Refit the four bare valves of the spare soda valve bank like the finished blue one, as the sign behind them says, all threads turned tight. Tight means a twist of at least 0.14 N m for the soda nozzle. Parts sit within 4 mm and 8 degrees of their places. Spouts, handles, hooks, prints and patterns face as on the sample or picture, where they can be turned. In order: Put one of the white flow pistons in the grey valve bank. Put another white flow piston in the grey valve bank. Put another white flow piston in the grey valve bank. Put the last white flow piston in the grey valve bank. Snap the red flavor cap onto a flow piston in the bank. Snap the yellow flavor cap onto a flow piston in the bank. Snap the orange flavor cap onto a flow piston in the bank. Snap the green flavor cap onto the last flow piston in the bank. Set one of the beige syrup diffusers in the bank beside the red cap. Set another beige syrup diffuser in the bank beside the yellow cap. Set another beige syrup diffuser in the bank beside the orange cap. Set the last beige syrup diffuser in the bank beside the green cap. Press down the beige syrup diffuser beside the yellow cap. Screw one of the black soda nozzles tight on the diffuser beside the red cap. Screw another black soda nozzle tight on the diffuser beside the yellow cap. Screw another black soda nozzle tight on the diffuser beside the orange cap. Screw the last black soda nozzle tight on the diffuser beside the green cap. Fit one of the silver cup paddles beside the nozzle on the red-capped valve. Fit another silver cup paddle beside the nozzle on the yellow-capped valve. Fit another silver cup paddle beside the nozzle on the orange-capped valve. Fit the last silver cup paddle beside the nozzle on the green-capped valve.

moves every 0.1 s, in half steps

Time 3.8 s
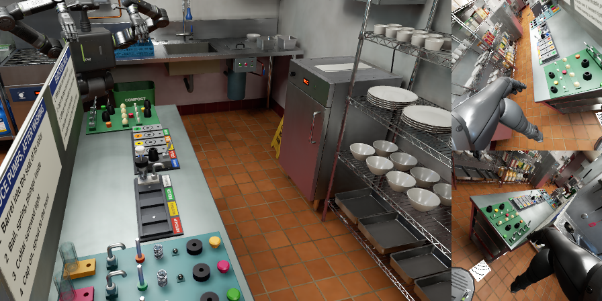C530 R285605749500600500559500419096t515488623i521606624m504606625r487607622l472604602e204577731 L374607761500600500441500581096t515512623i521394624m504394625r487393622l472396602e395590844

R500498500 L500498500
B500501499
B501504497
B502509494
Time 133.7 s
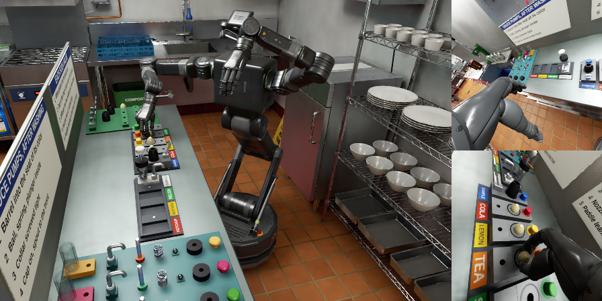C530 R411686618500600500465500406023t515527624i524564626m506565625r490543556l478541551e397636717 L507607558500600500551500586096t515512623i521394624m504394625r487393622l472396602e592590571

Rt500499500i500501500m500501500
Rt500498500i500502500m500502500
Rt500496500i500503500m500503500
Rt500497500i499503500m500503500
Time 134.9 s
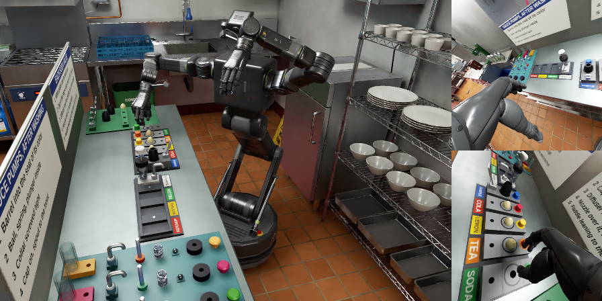C530 R403676631500600500468500405040t515519624i524574626m506574625r490540562l479539556e402630732 L507607558500600500551500586096t515512623i521394624m504394625r487393622l472396602e592590571

R445488591501494498500r500500502
R446492590500494500500r500500502l501500502
R446494590r500500502
R446496590500496500500r500500502l500500502e553484562
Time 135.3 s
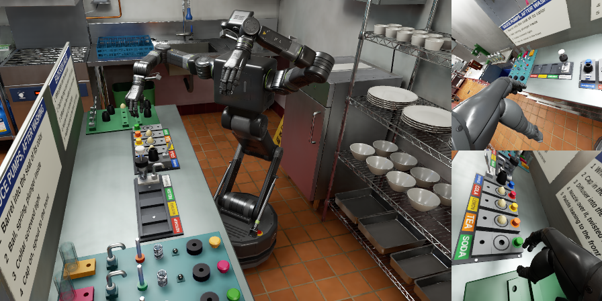C530 R391674650500600500471500404040t515519625i524574626m506574625r490540564l479539558e413623750 L507606558500600500551500586096t515512623i521394624m504394625r487393622l472396602e592590571

R446498590500494500500e550492554
R444500589e545496545
R444500589500496500500e539498535
R446502590502494501500e533500528
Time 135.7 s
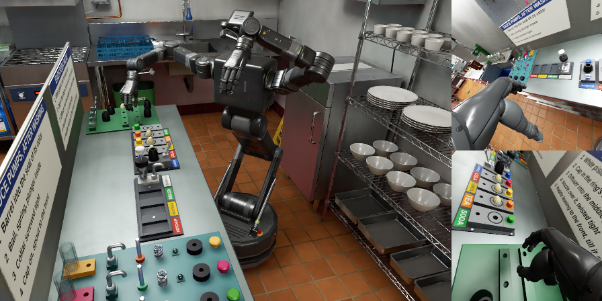C530 R380674669501600499474500403039t515519625i524574626m506574625r490540566l478539559e423622760 L507606559500600500551500586096t515512623i521394624m504394625r487393622l472396602e592590571

R447504588502494501500e527508523
R447506588500496500500e522512519
R444506589500496500500e518510515
R444508589502494501500
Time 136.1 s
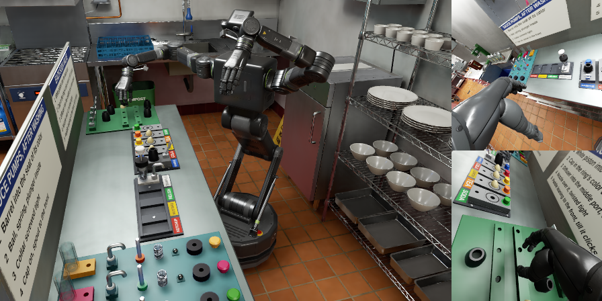C530 R368676689501600499477499403039t515519625i524574626m506574625r490540566l478539560e428624764 L507606559500600500551500586096t515512623i521394624m504394625r487393622l472396602e592590571

R445510587502494501500
R451512579502496501500
R458514569502496501500
R469518548501496503500
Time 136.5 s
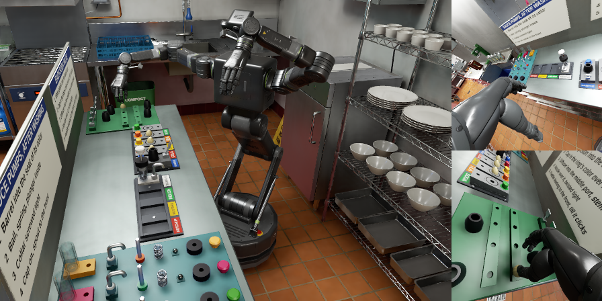C530 R357678706501600500480500402039t515519625i524574626m506574625r490540566l478539560e428626763 L507606559500600500551500586096t515512623i521394624m504394625r487393622l472396602e592590571

R481522527
R493514510500498500500
hold
R501498498
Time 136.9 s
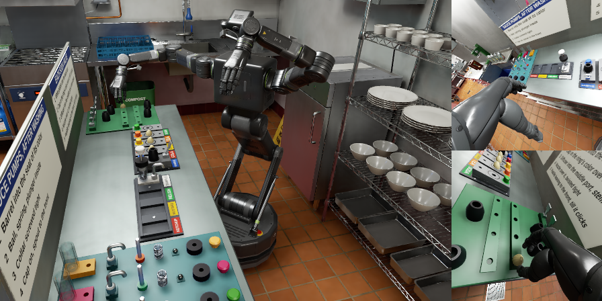C530 R355682710500600499482499402039t515519625i524574626m506574625r490540566l478539560e427627763 L507606559500600500551500586096t515512623i521394624m504394625r487393622l472396602e592590571

R501498498
R501502498
R502516501
R502532501
R500536500
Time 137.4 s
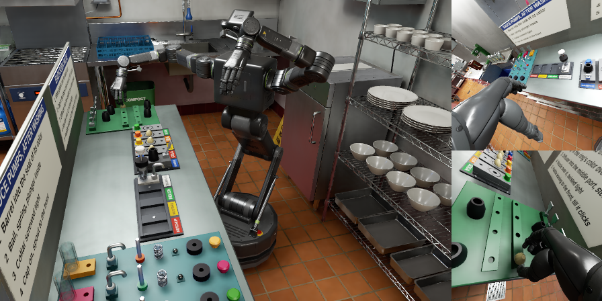C530 R355685710500600500482500402039t515519625i524574626m506574625r490540566l478539560e427628763 L507606559500600500551500586096t515512623i521394624m504394625r487393622l472396602e592590571

R501530498
R501516498
hold
hold
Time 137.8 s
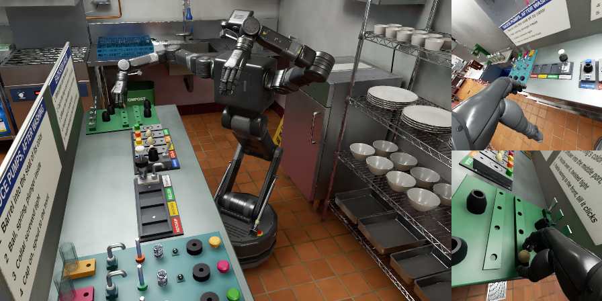C530 R355690711500600500482500402039t515519625i524574626m506574625r490540566l478539560e426628762 L507606559500600500551500586096t515512623i521394624m504394625r487393622l472396602e592590571

Rt500504500i500497500m500497500
Rt500509500i500491500m500491500
Rt500513500i500487500m500488500
Rt500504499i499498499m500498499
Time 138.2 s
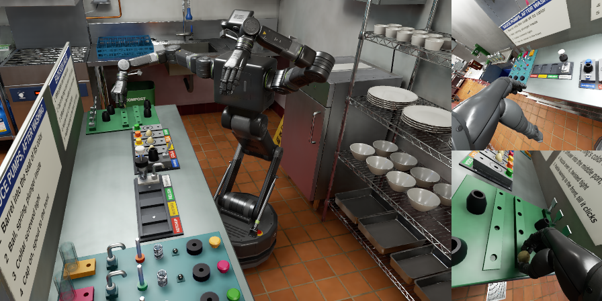C530 R355690710500600500482500402024t515527625i524566626m506567626r490540566l478539560e426628762 L507606559500600500551500586096t515512623i521394624m504394625r487393622l472396602e592590571

Rt501511496i499496498m500495497r500500498l501501499
Rt503522492i498491497m500490495r500500497l501500497
R501496498t503527490i498487496m499487495r500500497l501500497
R502482496i498487496r500500497l501500497
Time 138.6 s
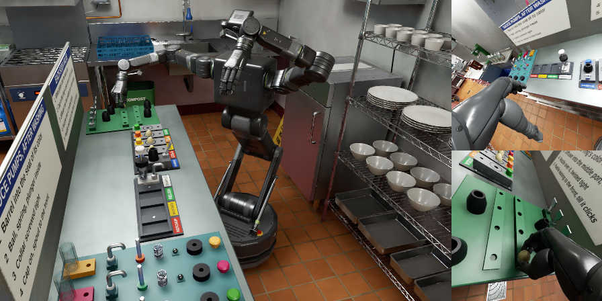C530 R355689711500600500482500402021t515530623i524566625m506567625r490540563l479539557e426628762 L507606559500600500551500586096t515512623i521394624m504394625r487393622l472396602e592590571

R502468495t502526491i498485496m500486495r500500497
R514456480502498501500r500500497l500500498
R526452461502496501500t502526490r500500497l500500498
R543460438500494500500
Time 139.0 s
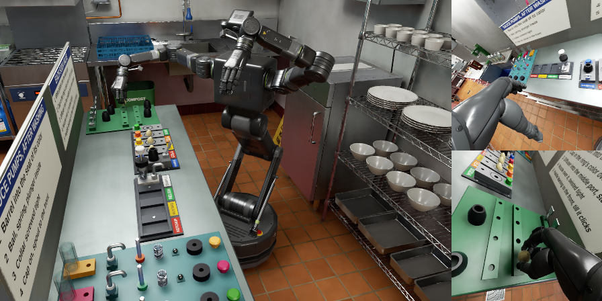C530 R358681705500600500484500401021t515530624i524565625m507566625r490540559l479539554e427627763 L507606559500600500551500586096t515512623i521394624m504394625r487393622l472396602e592590571

R556468420500494500500i498486495r500501498l500501498
R561478409500494500500
R564482404500494500500
R565486405i498487496r499501499l500501499
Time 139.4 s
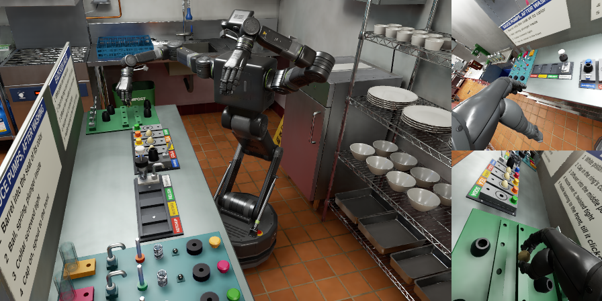C530 R371677687499600501488500401021t515530624i524565625m507566625r490541558l479540552e428624763 L507606559500600500551500586096t515512623i521394624m504394625r487393622l472396602e592590571

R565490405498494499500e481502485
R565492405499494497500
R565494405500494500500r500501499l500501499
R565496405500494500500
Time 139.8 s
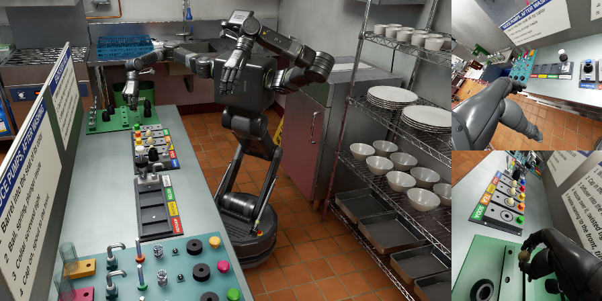C530 R385675667500600500492500400021t515530624i525565625m507566625r490542556l478542551e423624759 L507606559500600500551500586096t515512623i521394624m504394625r487393622l472396602e592590571

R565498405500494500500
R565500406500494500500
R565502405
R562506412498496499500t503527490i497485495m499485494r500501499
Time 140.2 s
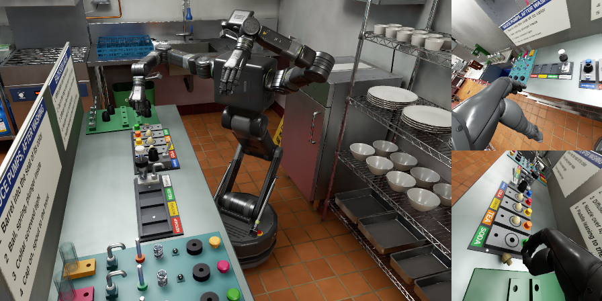C530 R398676647500600500496500400000t516549617i523556623m506555621r490542556l478542551e413625749 L507606558500600500551500586096t515512623i521394624m504394625r487393622l472396602e592590571

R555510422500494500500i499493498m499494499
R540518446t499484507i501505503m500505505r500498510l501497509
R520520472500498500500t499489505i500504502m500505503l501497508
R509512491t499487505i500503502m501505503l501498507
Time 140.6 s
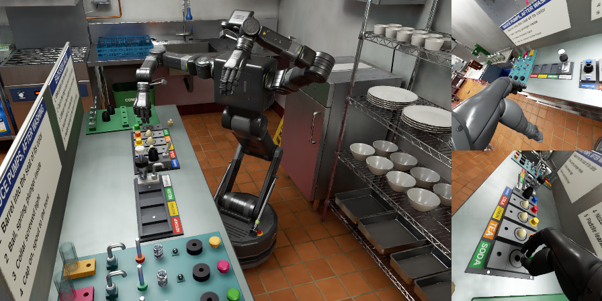C530 R405679637500600501499501400004t515540622i524559625m506558624r490540564l479539558e406627739 L507607558500600500551500586096t515512623i521394624m504394625r487393622l472396602e592590571

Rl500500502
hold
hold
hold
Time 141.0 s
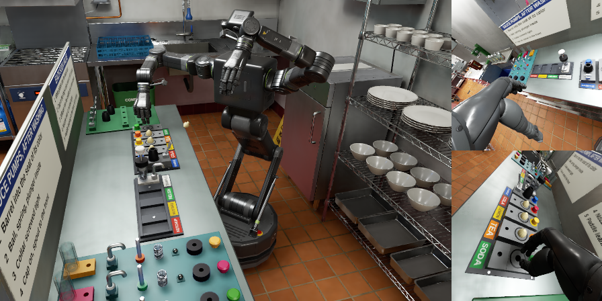C530 R405680637500600500499500400011t515534624i523560626m507560626r490540566l479539560e406628739 L507606558500600500551500586096t515512623i521394624m504394625r487393622l472396602e592590571

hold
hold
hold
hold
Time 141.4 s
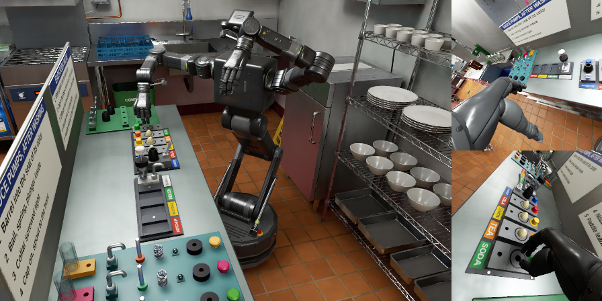C530 R405680637500600500499500400011t515534624i523560626m507560626r490540566l479539560e406628739 L507607558500600500551500586096t515512623i521394624m504394625r487393622l472396602e592590571

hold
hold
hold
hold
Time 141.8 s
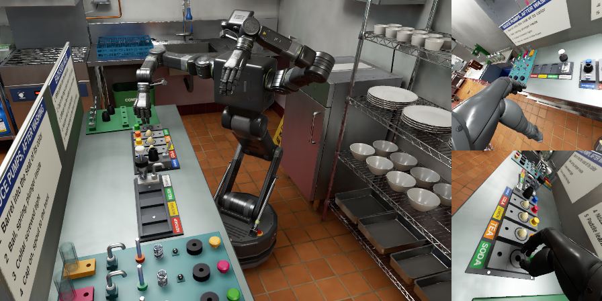C530 R405680637500600500499500400011t515534624i523560626m507560626r490540566l479539560e406628739 L507607558500600500551500586096t515512623i521394624m504394625r487393622l472396602e592590571

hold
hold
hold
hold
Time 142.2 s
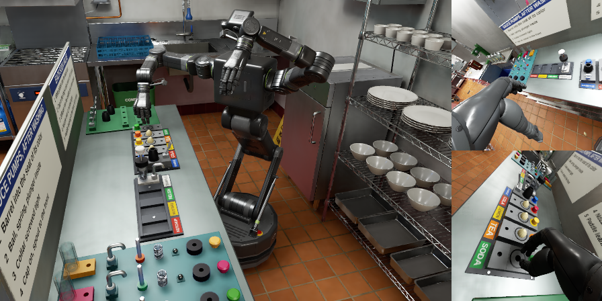C530 R405680637500600500499500400011t515534624i523560626m507560626r490540566l479539560e406628739 L507607558500600500551500586096t515512623i521394624m504394625r487393622l472396602e592590571

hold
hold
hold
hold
